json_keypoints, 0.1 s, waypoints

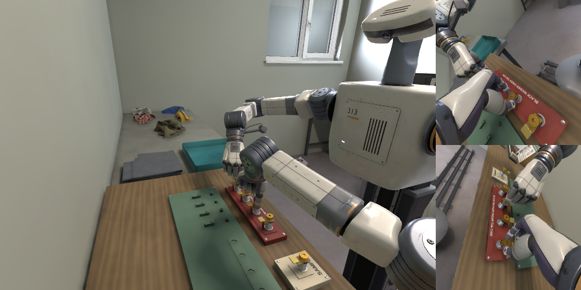R 429 -202 60, 0 0 -100, 41 91 0, 5, tips 11 32 124, 17 59 125, 6 44 66, -10 40 58, -21 39 52. L 433 -63 61, 0 0 -100, 40 92 0, 4, tips 18 -33 124, 15 -61 125, 6 -44 65, -10 -40 58, -21 -40 53. Base. Camera 740 439 457, -32 -88 -35, -94 34 0
{"right": {"points": [429.3, -202.3, 179.6, 424.3, -213.6, 59.6, 434.3, -191.1, 59.6], "thumb": [10.8, 31.7, 123.7], "index": [16.6, 59.0, 124.8], "middle": [6.3, 43.5, 66.1], "ring": [-9.5, 39.8, 58.2], "little": [-21.1, 39.3, 52.4]}, "left": {"points": [432.3, -63.1, 180.8, 437.6, -52.4, 60.8, 427.9, -74.4, 60.9], "thumb": [17.6, -33.0, 123.6], "index": [15.4, -60.7, 125.2], "middle": [6.2, -43.5, 65.4], "ring": [-9.6, -39.8, 58.5], "little": [-21.4, -40.1, 53.1]}, "base": [0.0, 0.0, 0.000]}

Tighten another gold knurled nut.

{"right": {"points": [428.9, -202.6, 179.7, 424.4, -211.5, 59.7, 433.6, -193.7, 59.7], "thumb": [19.8, 50.9, 117.7], "index": [18.7, 42.7, 118.9], "middle": [6.3, 43.5, 64.5], "ring": [-9.7, 39.8, 58.1], "little": [-21.0, 40.1, 51.5]}, "left": {"points": [431.0, -62.0, 180.8, 435.5, -53.0, 60.8, 426.3, -70.8, 60.8], "thumb": [15.4, -49.0, 117.5], "index": [18.4, -43.2, 118.2], "middle": [6.1, -43.5, 63.1], "ring": [-9.6, -40.8, 56.8], "little": [-21.3, -40.6, 51.5]}}
